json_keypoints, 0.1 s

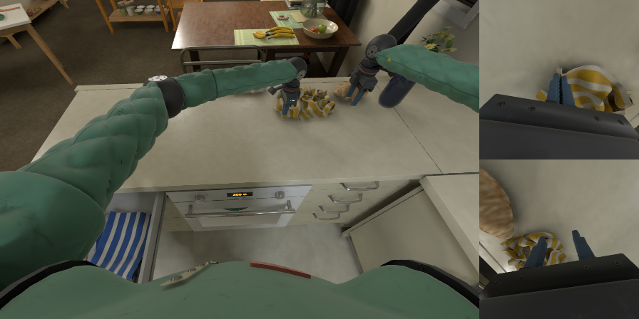R 832 -492 1032, 0 0 -100, -100 -2 0, 50. L 844 -218 950, 0 0 -100, 100 7 0, 3. Base. Head 0 55. Camera 132 -5 1579, 57 0 -82, 0 -100 0
{"right": {"points": [832.0, -492.2, 1151.6, 867.6, -491.1, 1031.8, 797.4, -492.7, 1031.5]}, "left": {"points": [843.6, -217.1, 1069.7, 855.1, -216.8, 949.8, 832.6, -218.4, 949.7]}, "base": [0.0, 0.0, 0.000], "head": [-0.002, 0.959]}

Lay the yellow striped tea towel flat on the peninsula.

{"right": {"points": [832.1, -492.4, 1151.3, 867.7, -491.4, 1031.4, 797.5, -493.0, 1031.1]}, "left": {"points": [820.1, -196.5, 1070.9, 830.7, -195.6, 950.9, 808.9, -198.0, 950.9]}, "base": [0.1, -0.1, 0.000]}
